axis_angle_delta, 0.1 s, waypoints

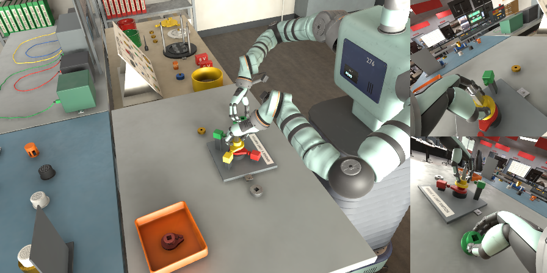R 390 -208 23, -13 37 -92, 94 33 0, 23, tips 13 23 104, 20 58 105, 5 58 104. L 474 -42 75, 0 -35 -94, -100 1 0, 23, tips 13 -22 104, 20 -57 105, 5 -59 105. Base. Camera 736 682 754, -16 -74 -65, -96 27 -7

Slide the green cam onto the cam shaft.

right position: 0.0 0.0 0.0; rotation: -0.14 0.97 0.19 0.1; gripper: 0.7; thumb: 0.6 4.3 -2.8; index: -0.3 -2.3 -1.0; middle: -0.1 -2.2 -1.1
left position: 0.0 0.0 0.0; rotation: 0.26 0.96 0.00 0.1; gripper: 2.3; thumb: 0.0 0.0 0.0; index: 0.0 -0.1 0.0; middle: 0.0 -0.1 0.0
base: 0.0 0.0 0.0
